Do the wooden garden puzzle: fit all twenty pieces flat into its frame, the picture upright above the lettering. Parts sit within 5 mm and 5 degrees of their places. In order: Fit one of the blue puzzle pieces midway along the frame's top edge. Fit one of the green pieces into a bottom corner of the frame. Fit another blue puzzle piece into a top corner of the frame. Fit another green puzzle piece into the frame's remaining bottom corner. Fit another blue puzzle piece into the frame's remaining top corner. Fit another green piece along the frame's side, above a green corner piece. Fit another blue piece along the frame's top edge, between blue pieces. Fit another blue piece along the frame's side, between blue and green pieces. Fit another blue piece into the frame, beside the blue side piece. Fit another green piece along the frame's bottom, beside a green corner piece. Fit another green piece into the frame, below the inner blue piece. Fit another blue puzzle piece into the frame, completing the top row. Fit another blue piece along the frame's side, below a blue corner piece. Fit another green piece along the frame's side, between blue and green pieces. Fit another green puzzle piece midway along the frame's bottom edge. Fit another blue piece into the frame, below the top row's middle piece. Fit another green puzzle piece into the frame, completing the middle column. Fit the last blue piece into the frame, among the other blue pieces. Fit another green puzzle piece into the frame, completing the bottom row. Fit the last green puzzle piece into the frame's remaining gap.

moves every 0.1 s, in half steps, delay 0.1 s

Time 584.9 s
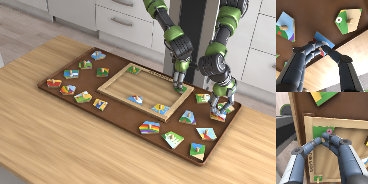C539 R552736562498600497461496408000t500490646i512508647m488507647e512645619 L587729515500600500597500523001t500509646i512493647m488491647e599647588

hold
hold
hold
hold
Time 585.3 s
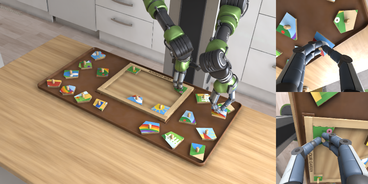C539 R552736562498600497461497408000t500490646i512508647m488507647e512645619 L587727515500600500597500523001t500509646i512493647m488491647e599647588

Rt500501499i500498499m500499499 L499498503
Rt500497499i500503499m500504499
Rt500492500i500508500m500509500
Rt500491500i500510500m500510500
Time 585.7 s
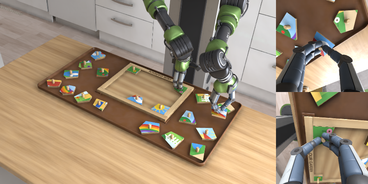C539 R552736563498600497461496408006t500487645i512510646m488510646e512645619 L587727515500600500597500523001t500509646i512493647m488491647e599647588

Ri500509500m500509500
Ri500505500m500504500
Ri500502500
hold
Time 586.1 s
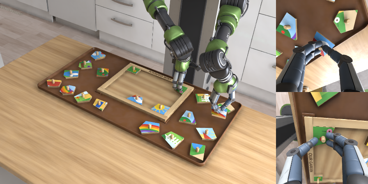C539 R553736562499600497461496408020t500481645i512518646m488518647e512645619 L587727515500600500597500523001t500509646i512493647m488491647e599647588

hold
hold
R499490503
R499470503
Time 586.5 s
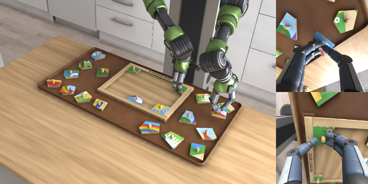C539 R553736562498600497461496408020t500481645i512518646m488518647e512645619 L587727515500600500597500523001t500509646i512493647m488491647e599647588

R493456504497500499500
R482450509494496499500
R456456521487494494500 L488496508496490500500
R425468534479490490500 L466494517488470503500
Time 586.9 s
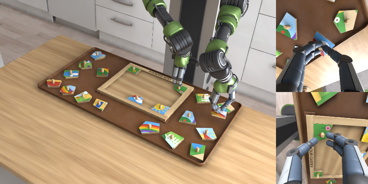C539 R550729563499600494463495407020t500481645i512518646m488518647e509646625 L587727515500600500597500524001t500509646i512493647m488491647e599647588

R392478551474488489500 L431490533480444510500
R366486562474486493500 L397488547474418519500
R353490567478486500500 L370488560480400527500
R346494568485486507500 L353490567492386531500
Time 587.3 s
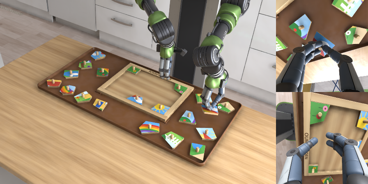C539 R532727571506598481468484406020t500481645i512518646m488518647e501647645 L573726520495599486582512556001t500509646i512493647m488491647e602647591

R345498566491486513500 L342494573507380533500
R345500566496486517500 L337496572519376533500
R345500566500488519500 L334498574525376531500
R345500566501488521500 L334498574528376529500
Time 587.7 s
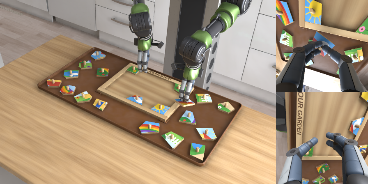C539 R507726580502597478477479405020t500481645i512518646m488518647e503645659 L548725530488598484528519594001t500509646i512493647m488491647e602647588

R345500566505488523500 L332496575531376525500
R345500566508488523500 L332496575531374523500
R345500566510488522500 L329496575531374523500
R345500566511488521500 L329498575532374520500
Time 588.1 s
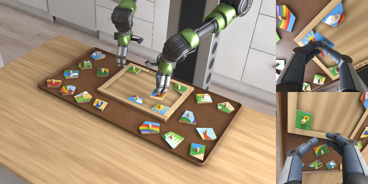C539 R483726590493598480485479403020t500481645i512518646m488518647e511644663 L522725541486598488462505592000t500509646i512493647m488491647e601647584

R345502566515486516500 L332500572529374515500
R346504564519486511500 L334500571529376508500
R353508559523486502500 L343506566525380498500
R367516552525488491500 L358518561521388491500
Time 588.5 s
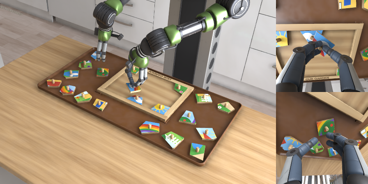C539 R459727600489599487494486401020t500481645i512518646m488518647e515645655 L496726551489599493413494548000t500509646i512493647m488491647e594647580

R388526544524488485500 L381528551516404485500
R420532530521490481500 L412534538509428485500
R449532521516492485500 L444530524506454487500
R475522509 L473520513
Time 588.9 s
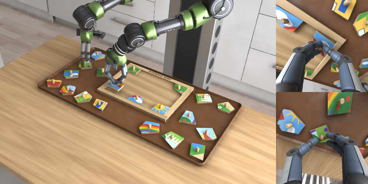C539 R444731605498600498499498400020t500481645i512518646m488518647e507647643 L481731558501600498400501505000t500509646i512493647m488491647e577645577

hold
L499502503500496500500
hold
hold
